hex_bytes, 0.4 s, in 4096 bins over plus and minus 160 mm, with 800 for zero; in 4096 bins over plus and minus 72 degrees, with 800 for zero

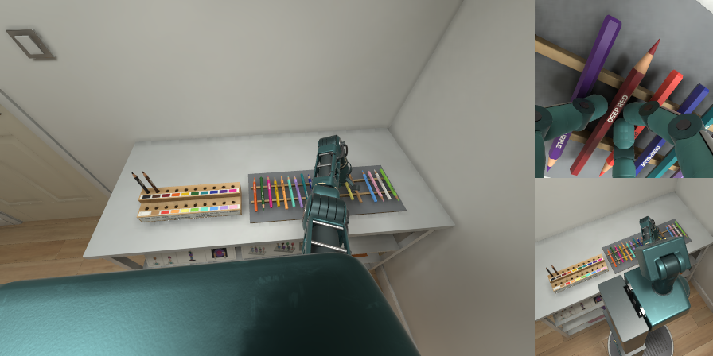R 238 682 475, -13 99 -2, -99 -13 -8, 12, tips 0 -25 152, 8 4 153, -7 4 153. Base. Head 85 52. Camera 717, 0 79 62, 100 0 0

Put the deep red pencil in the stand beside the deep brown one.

8037FB816800800800EDC800800800800800800800800800800800800800800
